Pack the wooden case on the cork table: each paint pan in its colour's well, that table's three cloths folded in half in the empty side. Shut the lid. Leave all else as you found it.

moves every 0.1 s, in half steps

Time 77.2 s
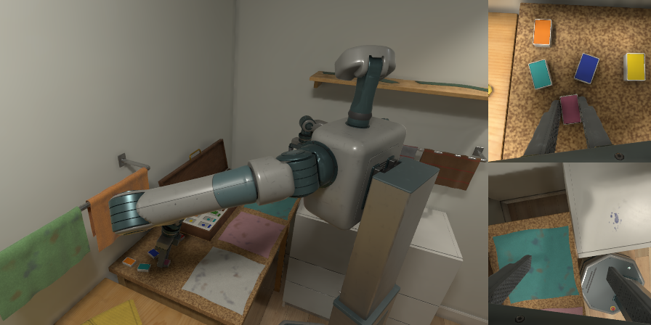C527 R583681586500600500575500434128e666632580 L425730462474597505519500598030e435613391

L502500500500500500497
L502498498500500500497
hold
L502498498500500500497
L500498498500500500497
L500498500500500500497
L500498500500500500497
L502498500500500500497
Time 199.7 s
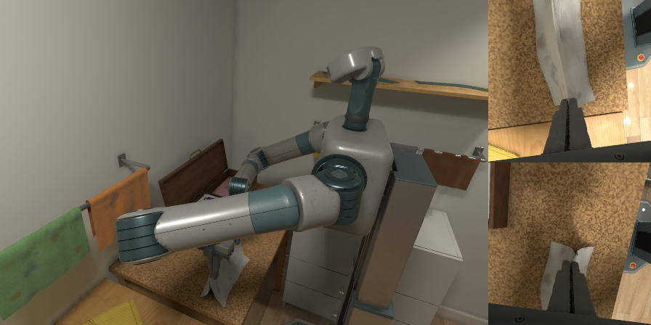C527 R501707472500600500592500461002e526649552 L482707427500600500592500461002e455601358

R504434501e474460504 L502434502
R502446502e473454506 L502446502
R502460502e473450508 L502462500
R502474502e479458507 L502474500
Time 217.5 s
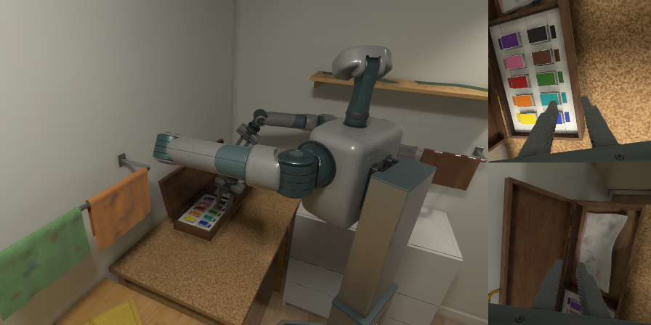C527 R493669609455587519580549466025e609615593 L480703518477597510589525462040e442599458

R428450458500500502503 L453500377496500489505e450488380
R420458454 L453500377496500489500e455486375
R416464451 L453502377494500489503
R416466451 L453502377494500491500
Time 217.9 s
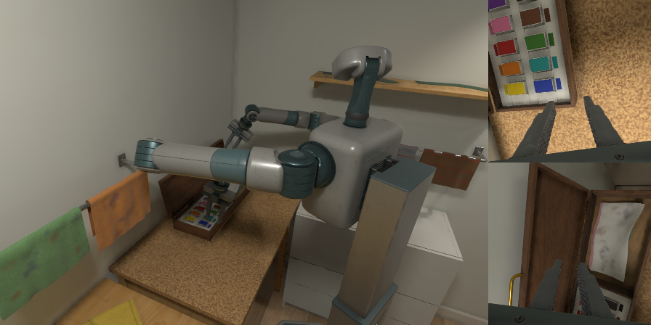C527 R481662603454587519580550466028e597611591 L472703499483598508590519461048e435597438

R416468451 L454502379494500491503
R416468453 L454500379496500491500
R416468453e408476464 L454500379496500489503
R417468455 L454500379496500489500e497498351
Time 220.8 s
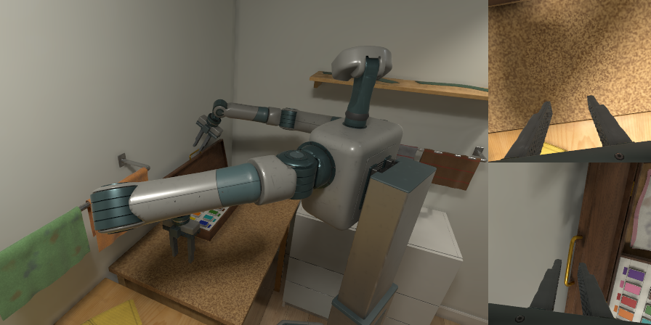C527 R444655589454587520580550466023e560604573 L451705446500600500592501460060e437596372

R493516506
R489522504500500502496
R487526505
R487526507
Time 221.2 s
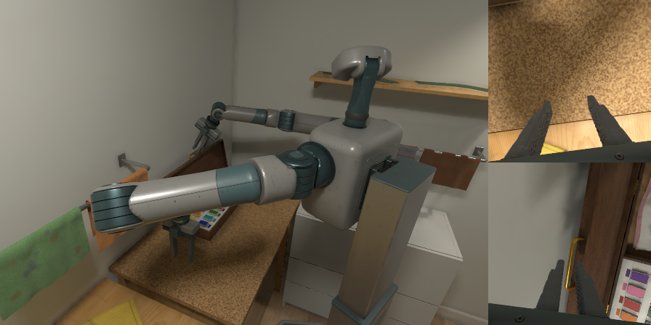C527 R442659590454586520580550466019e559606571 L451705446500600500592501460060e437596372

R489524506
R493520506500500500500
R495516503
R497512503
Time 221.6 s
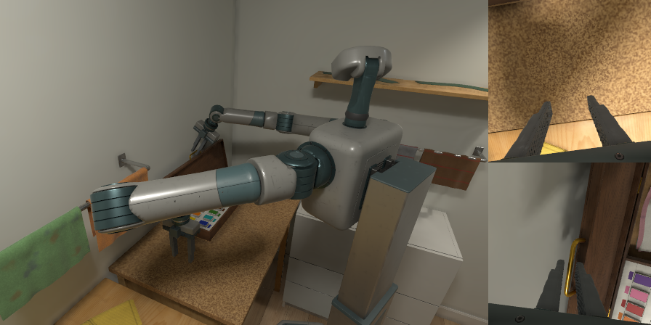C527 R440662591454587519580550466019e556607569 L451705446500600500592501460060e437596372

hold
hold
hold
R504498499500500500495
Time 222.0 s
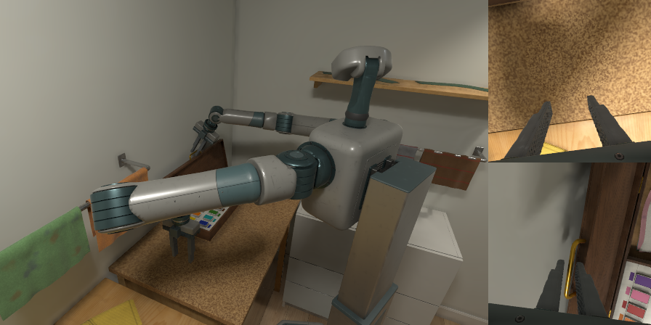C527 R439663592454587520580550466014e556608568 L451705446500600500592501460060e437596372

hold
R504498499500500500495
hold
R502496500500500500497
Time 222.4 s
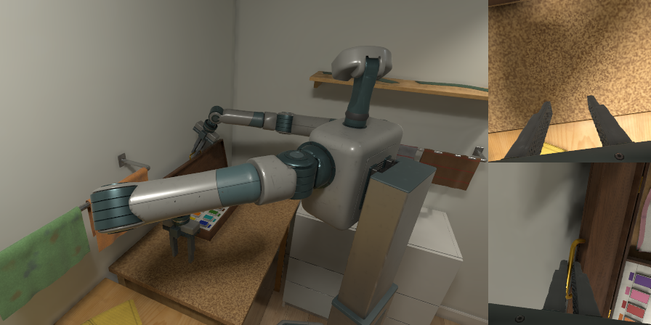C527 R439663591454587519580550466008e556608568 L451705446500600500592501460060e437596372

hold
R502496500
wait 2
R505496497502498502500
R509494496503498503500
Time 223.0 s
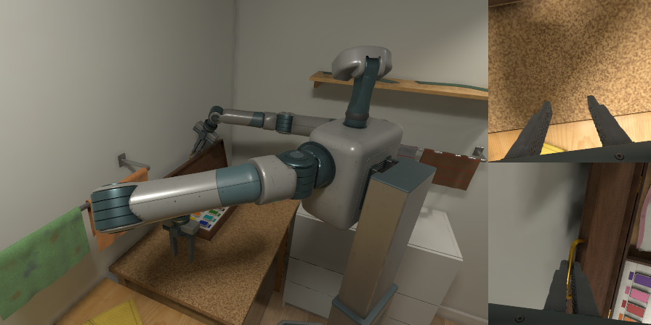C527 R439663591454587519580550465008e555608568 L451705446500600500592501460060e437596373

R515492493
R522492489501498504500
R530490487503498505500
R535488484503498505500
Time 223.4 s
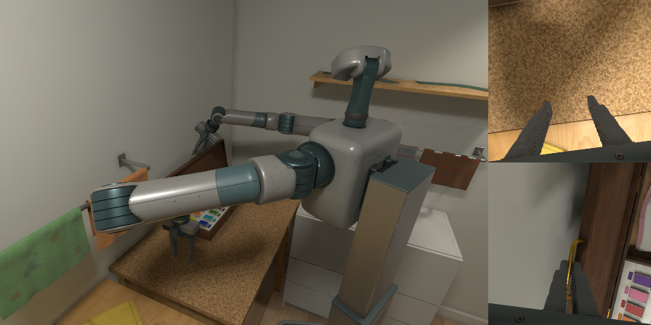C527 R442663591452586520578552466008e559609571 L451705446500600500592500460060e437596372

R543488481504498507500
R551488479504498509500
R560490475504498511500e567514543
R569492471507498513500
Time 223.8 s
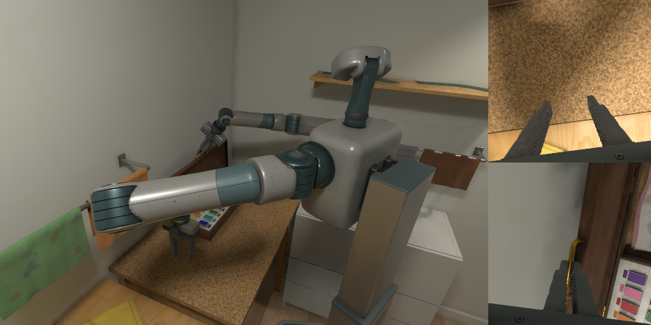C527 R448661588448582522576557467008e569612578 L451705446500600500592500460060e437596372

R579498467507498513500
R586502463507498513500
R590508462507498515500
R590516462507500515500
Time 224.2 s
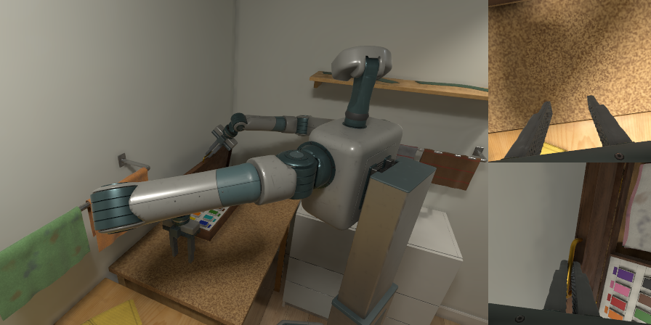C527 R461662582441577525571564469008e584616584 L451705446500600500592500460060e437596372

R588522463507500515500
R584528463507500515500
R579532467507498513500
R573534470505498513500
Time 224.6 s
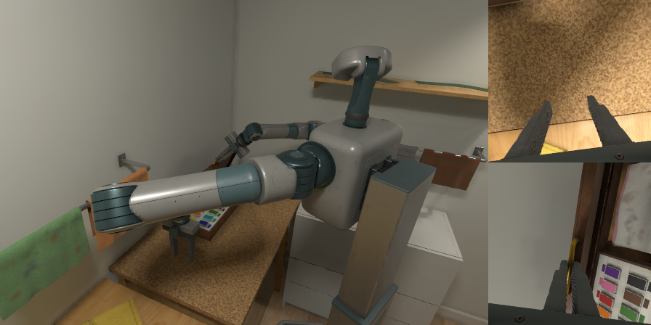C527 R475666576434569529563572472008e601626588 L451705446500600500592500460060e437596372

R564536474504498511500
R555534478504500509500
R545532482504500507500
R538528486504500507500
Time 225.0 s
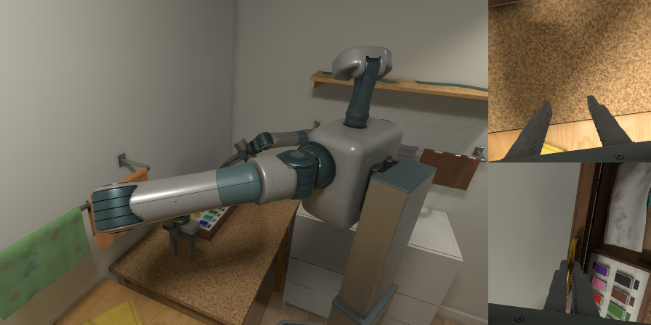C527 R483671573430565530559576474008e608631587 L451705446500600500592501460060e437596372

R530524487
R525518491503500503500
R519514494503500503500
R513510495
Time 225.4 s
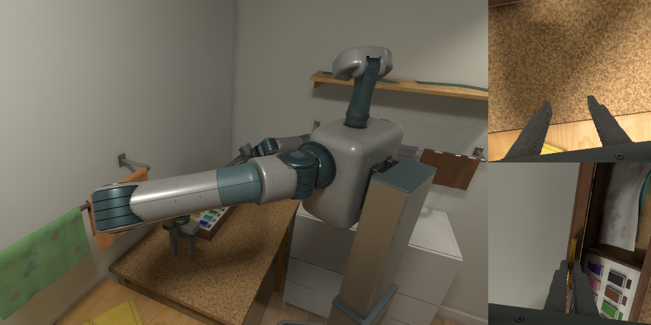C527 R487674571428562531557578475008e612635586 L451705446500600500592501460060e437596373

R510506498
hold
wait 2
R504502499
R506504499
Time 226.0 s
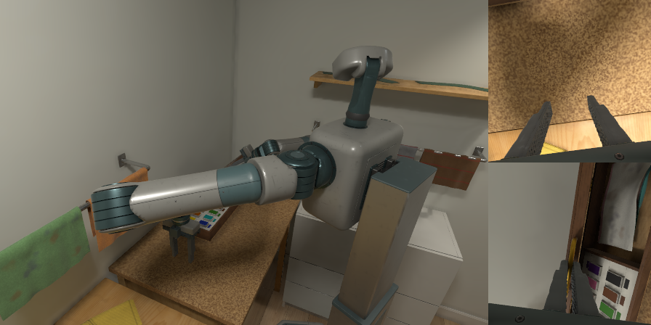C527 R487675571428562531557579476008e613636586 L451705446500600500592501460060e437596373

R510506498500500502500
R512510497
R515514495501500504500
R519518494503500505500
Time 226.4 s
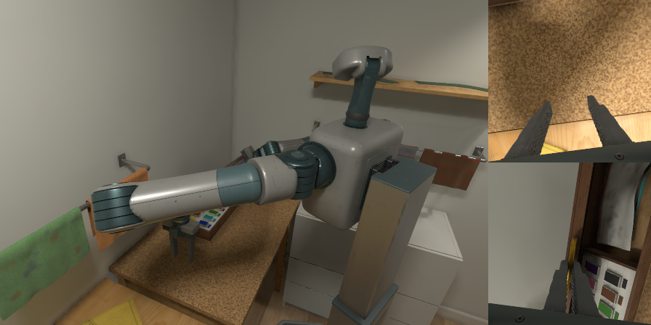C527 R489677570427561531556579476008e615637586 L451705446500600500592501460060e437596373

R523522491503500505500
R525528491504500507500
R530534489504500507500
R532542487504500509500
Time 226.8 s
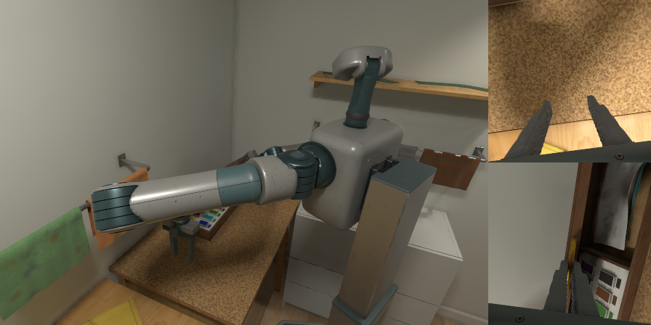C527 R492681569425557532553582477008e620642584 L451705446500600500592500460060e437596373

R534548487504500511500
R534554487504500511500
R534560489505500513500
R532562489505500513500e546546468
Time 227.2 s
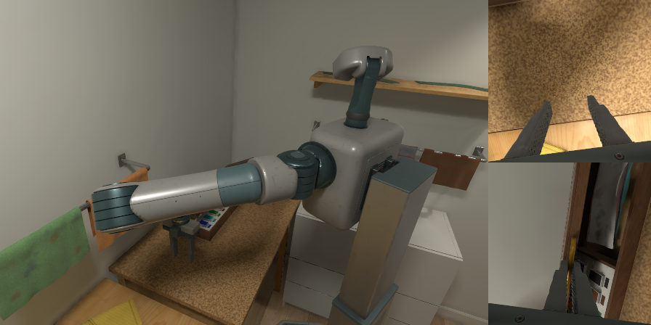C527 R497689566421552534548585480008e627649580 L451705446499600500592501460060e437596373

R528564490505500513500
R525564493505500513500
R523564493504500511500
R519560494504500511500
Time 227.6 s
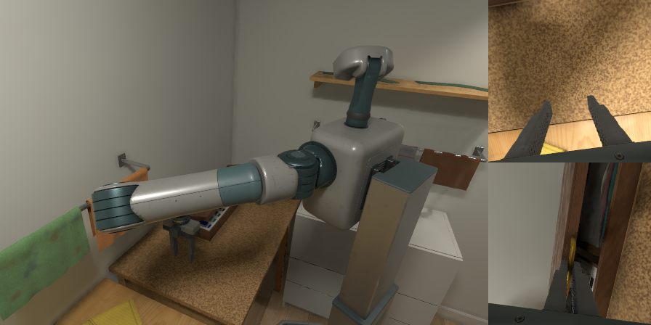C527 R502699565418545535542589482008e634657574 L451705446499600500592501460060e437596373

R514552497504500509500
R512546497504500509500
R508538498504500507500
R506532501504502507500
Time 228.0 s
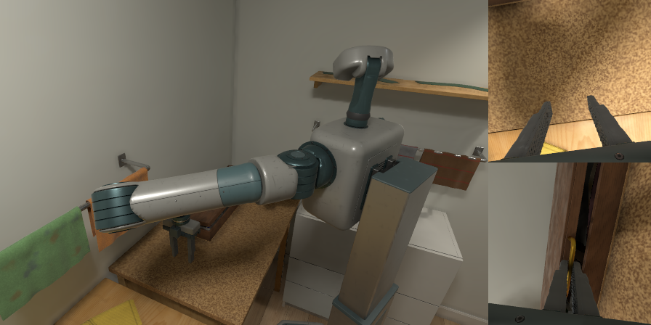C527 R503708564416540535537592484008e639663568 L451705446499600500592501460060e437596373

R504524501
R504518501501502504500
R502514502500500502500
R502510502500500502500
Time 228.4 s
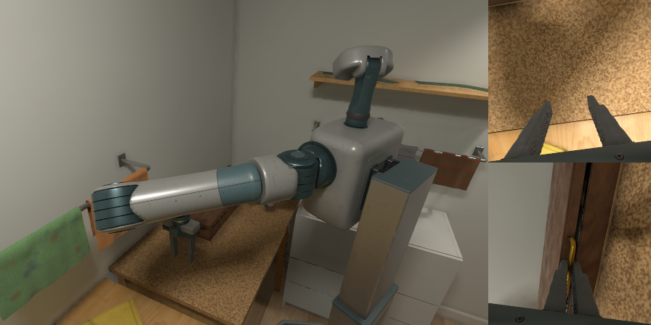C527 R504711564415538536535593485008e640666565 L451705446500600500592501460060e437596373

hold
hold
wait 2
R500500502
R502504502
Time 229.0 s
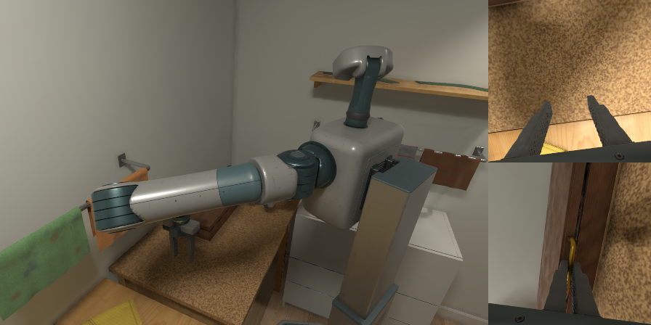C527 R504712564415537536534593486008e640667565 L451705446500600500592501460060e437596373

R502508502
R502508502
R502508502
R502506502
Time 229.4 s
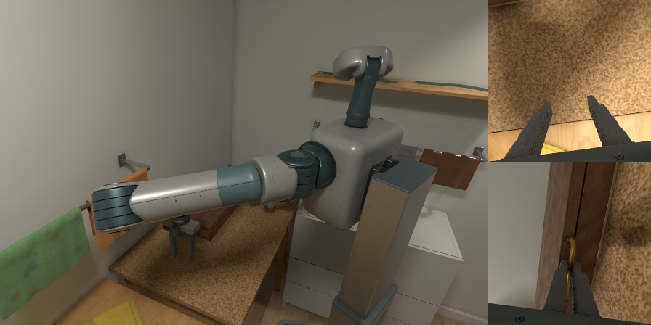C527 R504714564415537536534593486008e640667564 L451705446500600500592501460060e437596373

R502506502
R502504502
hold
hold
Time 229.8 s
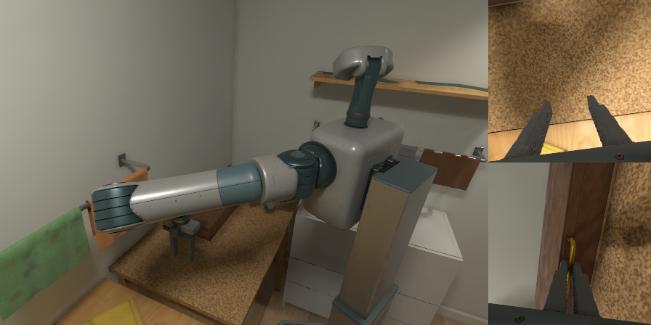C527 R504714564414537536534593486008e640668563 L451705445499600500592501460060e437596373

R500502502500500500512 L502498502
R500500500
R500498500
R502494498
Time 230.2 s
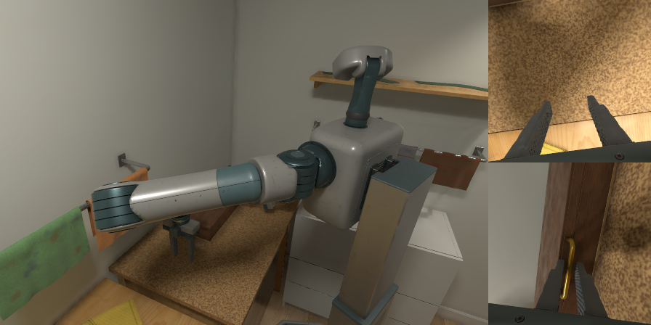C527 R504715564414537536534593486020e640668563 L451705446500600500592500460060e437596373

hold
hold
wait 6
R500498500
hold
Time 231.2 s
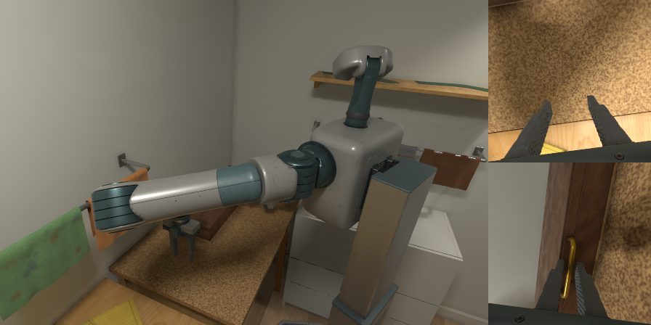C527 R504714564414537536534593486020e640668564 L451705446500600500592501460060e437596373

hold
hold
hold
R509494496 L502498500500500500503
R517490492500500500504 L502498500500500500509
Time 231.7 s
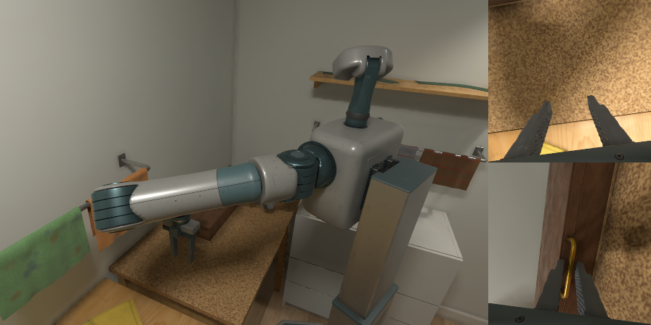C527 R504714564414537536534593486020e640668563 L451705446500600500592500460063e437596373

R534484487e522488509
R547476482498500498533 L504498499500500500518
R555464482496502491500
R558452483492500481536 L504496499500500500519
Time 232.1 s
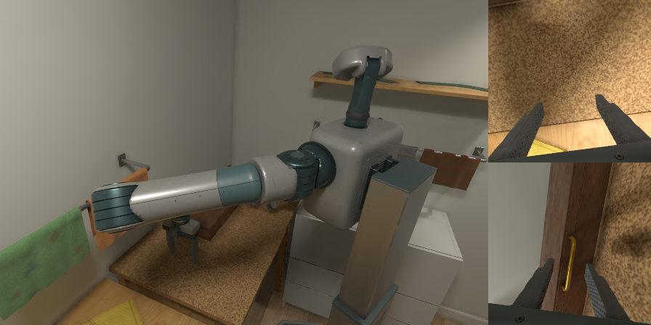C527 R510711561415538536535592485053e645665565 L451705446500600500592500460087e437596373

R555442488488500474500
R553440489485500468536 L502498500500500500516
R551440489485500468500
R547444490487500468511 L502498500500500500505
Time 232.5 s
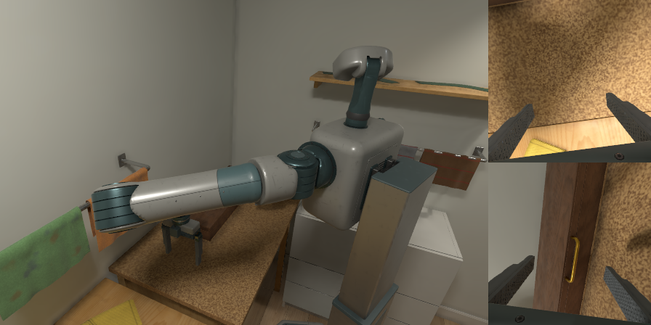C527 R518701560423555533550584478128e646652576 L451705446500600500592500460127e437596373

R539456492490498473500 L502498500
R529468494494498481500
R518482496
hold
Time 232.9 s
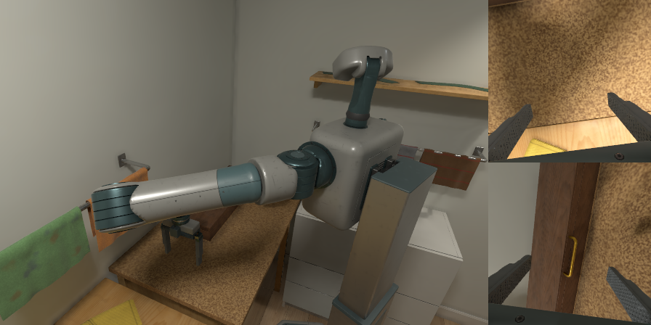C527 R523696559429564530559577475128e645647579 L451705446500600500592500460127e437596373

hold
hold
hold
hold
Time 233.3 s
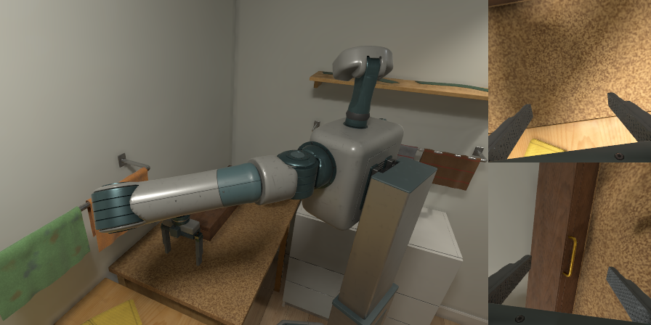C527 R523696559429564530559577475128e645647579 L451705446500600500592500460127e437596373

hold
hold
hold
hold
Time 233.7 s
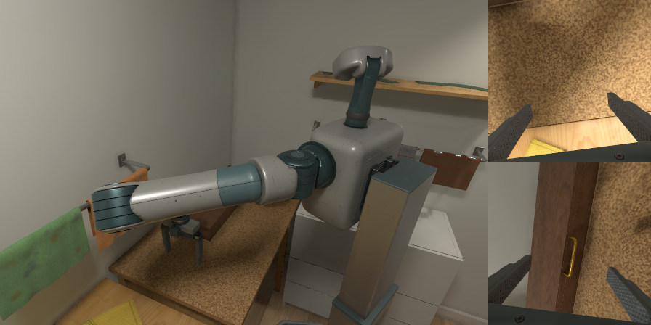C527 R523696559429564530559577475128e645647579 L451705446500600500592500460127e437596373

done
